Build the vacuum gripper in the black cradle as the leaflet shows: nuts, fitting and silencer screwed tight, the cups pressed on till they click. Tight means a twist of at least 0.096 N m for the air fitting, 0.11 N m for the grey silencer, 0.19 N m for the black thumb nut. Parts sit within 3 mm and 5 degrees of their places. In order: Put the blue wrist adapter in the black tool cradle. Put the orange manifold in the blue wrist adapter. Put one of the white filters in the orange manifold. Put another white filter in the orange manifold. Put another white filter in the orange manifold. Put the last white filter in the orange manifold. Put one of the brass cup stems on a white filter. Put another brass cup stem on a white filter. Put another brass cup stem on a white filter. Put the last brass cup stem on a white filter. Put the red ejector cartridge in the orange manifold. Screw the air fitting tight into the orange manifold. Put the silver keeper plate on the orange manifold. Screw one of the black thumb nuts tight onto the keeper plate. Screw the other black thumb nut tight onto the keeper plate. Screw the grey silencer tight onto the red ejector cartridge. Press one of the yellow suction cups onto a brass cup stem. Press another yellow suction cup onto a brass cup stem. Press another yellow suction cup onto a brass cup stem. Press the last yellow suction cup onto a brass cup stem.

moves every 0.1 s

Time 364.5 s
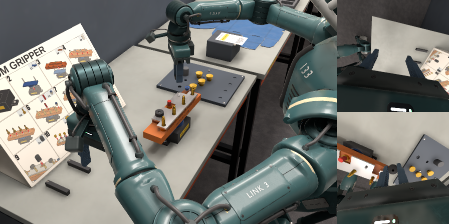C537 R505648493500600500478500598023e572604528 L464635379499600499412500548076e501602318

R499488452500483500500
R500491461500486500500
R500495471500489500500
R500501483499493500500
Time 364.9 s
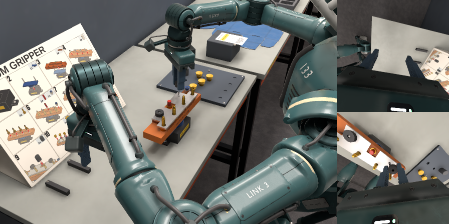C537 R505645478500600501460499592023e564602522 L464635379499600499412500548076e501602318

R500506491
R500506497
R500503499
hold
hold
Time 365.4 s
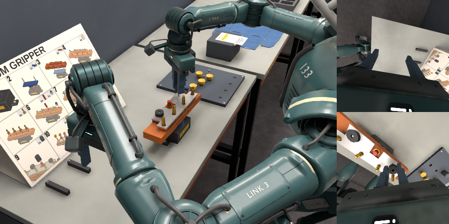C537 R505647477500600500459500591023e564603521 L464635379499600499412500548076e502602318

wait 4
R500502500
R501503500
R501505500
R500505500
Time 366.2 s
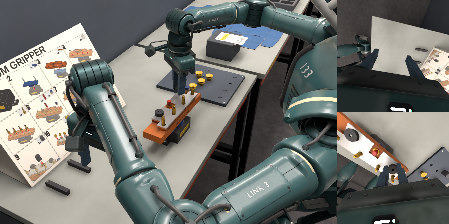C537 R505648477500600500459500591023e564604522 L464635379499600499412500548076e502602318

R500506500
R500506500
R500506500
R500504500
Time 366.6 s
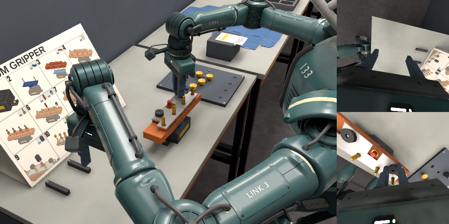C537 R505651477500600500459500591023e564605522 L464635379499600499412500548076e502602318

hold
hold
hold
R500502499500504499500
R500502499500525499500
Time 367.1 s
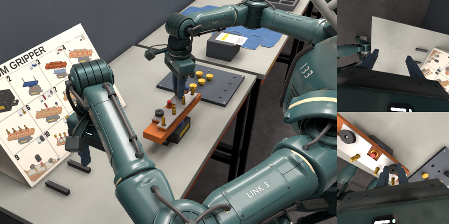C537 R505651477500600501464500593023e564605522 L464635379499600499412500548076e502602318

R500502499500547500500
R500502499500559500500
R500502499499561500500
R500502499500562500500
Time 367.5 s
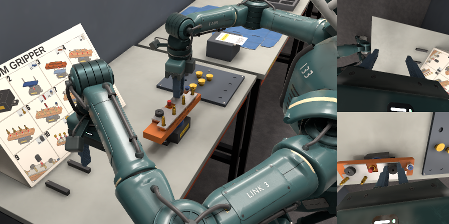C537 R505651477500600500545500589023e564605522 L464635379499600499412500548076e502602318

R500502499500562500500e501498501
R500502499500562500500
R500502499500562500500
R500502499500562500500
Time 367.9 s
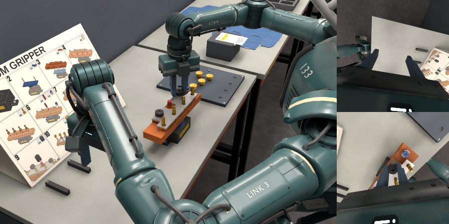C537 R505651477500600500598500522023e564605522 L464635379499600499412500548076e502602318

R500502498500562500500
R500502498500562500500
R500502498500561500500
R500502499500561500500
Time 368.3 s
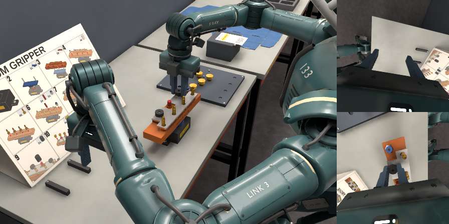C537 R505651477500600500579500439023e564605522 L464635379499600499412500548076e501602318

R499502499500562500500
R499502499500562500500
R499502499500562500500
R499502499500562500500
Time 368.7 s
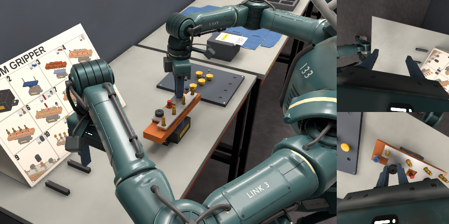C537 R505651477500600500502500400023e564606522 L464635379499600499412500548076e502602318

R499502499500562500500
R499502499500562500500
R499502499500562500500
R499502499500562500500
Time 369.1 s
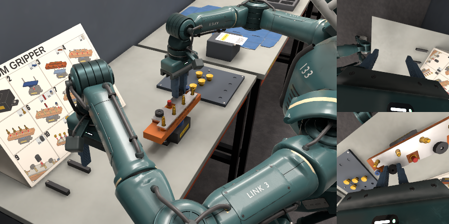C537 R505651477500600500424500435023e564606522 L464635379499600499412500548076e502602318

R499502500500562500500
R500502500500562499500e500499500
R500502500500562499500
R500502500500562500500
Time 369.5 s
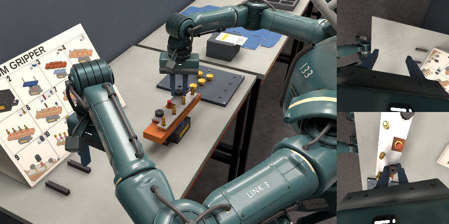C537 R505651477500600500402500518023e564606522 L464635379499600499412500548076e502602318

R500502500500558499500
R500502500500538499500
hold
hold
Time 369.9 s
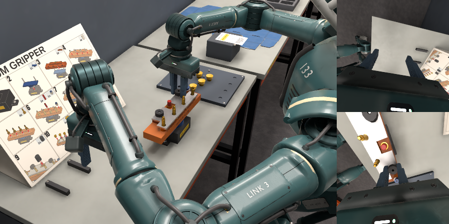C537 R505651477500600500419500558023e564606522 L464635379499600499412500548076e502602318

hold
R500502500500500499515
R500502500500500500508
hold
hold
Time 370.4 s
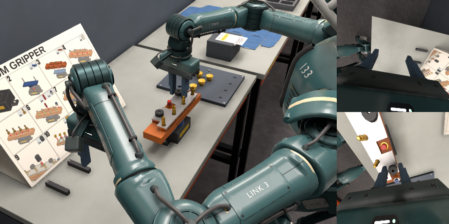C537 R505651477500600500419500558031e564607522 L464635379499600499412500548076e502602318

R500500500500487499500
R500500500500464499500
R500500500500446500500
R500499500500440501500
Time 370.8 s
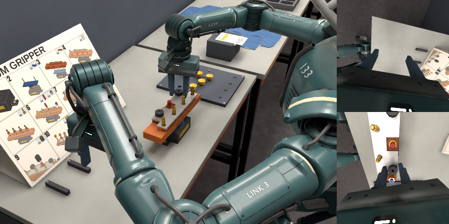C537 R505651477500600500402500518031e564606521 L464635379499600499412500548076e502602318

R500499500500439500500
R500500500500438500500
R500500500500438500500
R500500500500439500500
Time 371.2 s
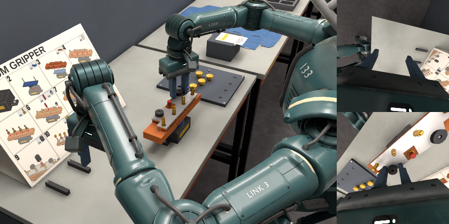C537 R505651477500600500424500435031e564606521 L464635379499600499412500548076e502602318

R500499500500439500500
R500499500499438500500
R500500500499438500500
R500500500500439500500
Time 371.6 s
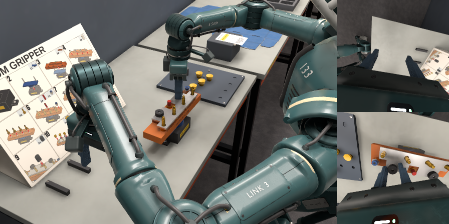C537 R505651477500600500503500400031e564606522 L464635379499600499412500548076e502602318

R500500500500439500500
R500499500500439500500
R500500500499439500500
R500500500499439500500
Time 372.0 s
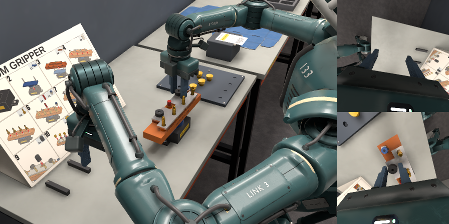C537 R505651477500600500579500439031e564605521 L464635379499600499412500548076e502602318

R500500500500439500500
R500500500500438500500
R500500500500438500500
R500500500500439500500
